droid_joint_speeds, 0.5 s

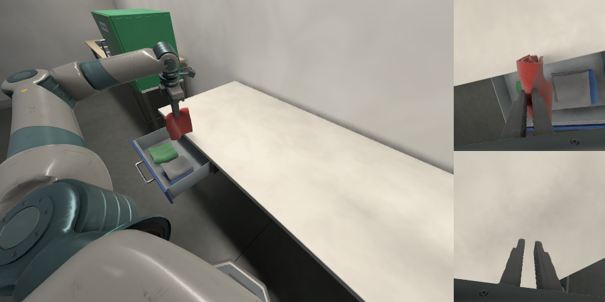R joints 129 62 -125 111 -74 85 -83, 527 -402 1002, 0 0 -100, -82 -58 0, 18. L joints 107 78 -99 108 78 -97 4, 530 586 974, 12 28 -95, -38 -87 -30, 10. Torso joints 639. Base. Head 32 46. Camera 123 43 1366, 59 37 -72, 53 -85 0

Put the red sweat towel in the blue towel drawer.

[0.00, 0.00, 0.00, 0.00, 0.00, 0.00, 0.00, 0.86, -0.12, 0.22, 0.03, -0.30, -0.09, 0.21, -0.47, 0.96, 0.000, 0.000, 0.000, 0.000, 0.00, 0.00]
